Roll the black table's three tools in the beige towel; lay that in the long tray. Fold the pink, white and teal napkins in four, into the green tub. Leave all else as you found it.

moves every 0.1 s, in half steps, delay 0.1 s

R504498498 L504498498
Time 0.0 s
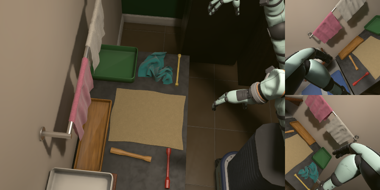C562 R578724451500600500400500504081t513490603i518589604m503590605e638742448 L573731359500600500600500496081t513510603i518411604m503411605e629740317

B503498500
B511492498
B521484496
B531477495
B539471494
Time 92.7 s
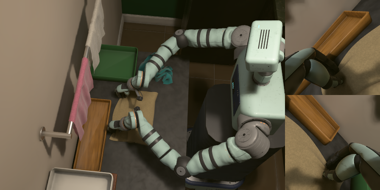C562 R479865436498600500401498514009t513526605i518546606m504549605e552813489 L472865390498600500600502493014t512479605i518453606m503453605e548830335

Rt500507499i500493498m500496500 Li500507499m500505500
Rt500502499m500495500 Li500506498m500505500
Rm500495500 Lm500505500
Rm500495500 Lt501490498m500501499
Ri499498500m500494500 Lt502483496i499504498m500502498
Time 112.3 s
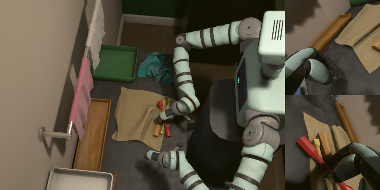C562 R531861402495598519403500474012t513526604i518552605m503550604e551801474 L516848350504599513596500471006t513470605i518451605m503451605e578785279

Rt500503499i500498499m500501500
Rt501507498i500497499m500500499
Rt501508497i500496498m500499499
hold
Ri500495498m500497499
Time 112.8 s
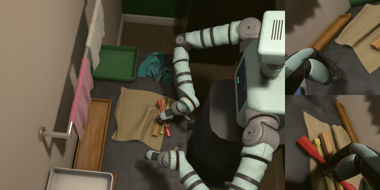C562 R531861403495598519403500474008t513530604i518550605m503550604e551801474 L516848350504599513596500471006t513470605i518451605m503451605e578785279

hold
hold
R502486501497502501500i499496499 L502496504
R501474503496504500500 L503498506
R500462504494506499500e492480509 L504500509499498502500
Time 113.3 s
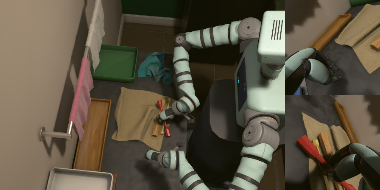C562 R531860402496598517403500475008t513530603i518550605m503550604e551800474 L516848351504599513596500471006t513470605i518451605m503451605e578785279

R496456507492508498500 L506502513497498501500
R488460512489510498500 L509506524496498502500
R478466517488514497500 L512510535495496501500
R471476522489514498500 L513512538495496501500
R466484526493512500500 L511512537495498501500
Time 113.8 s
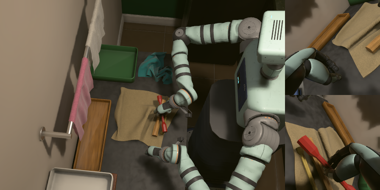C562 R527850405499600508401500485008t513530603i517550605m503550604e550796479 L518850357503599510596500473006t513470605i518451605m503451605e575790282

R463488527493510500500 L510512534496498502500
R463490524493510500500 L509510533496498502500
R463490524495510501500t499506499 L510512531
R461492523496510500500 L509514528497498501500
R460496521494512499500 L509516524495498501500e487522522
